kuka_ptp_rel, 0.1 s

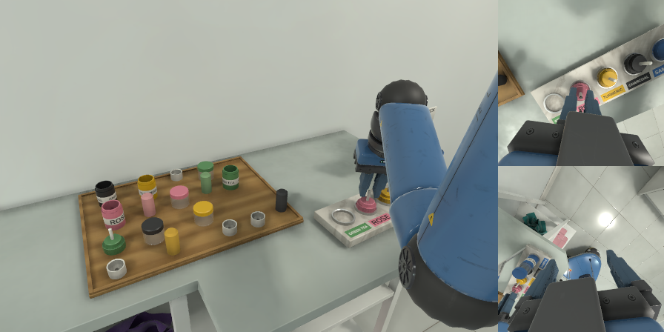R joints 0 38 77 0 -115 10, 637 -213 205, 0 0 -100, -17 -99 0, 94. L joints -6 2 106 0 -94 3, 499 176 76, 25 -2 -97, -5 -100 1, 18. Torso joints 764. Base. Camera -103 397 475, 86 6 -51, 8 -100 1

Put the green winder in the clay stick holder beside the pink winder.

L: PTP_REL {A1 0.81, A2 -0.09, A3 1.20, A4 0.12, A5 -1.08, A6 -0.38}
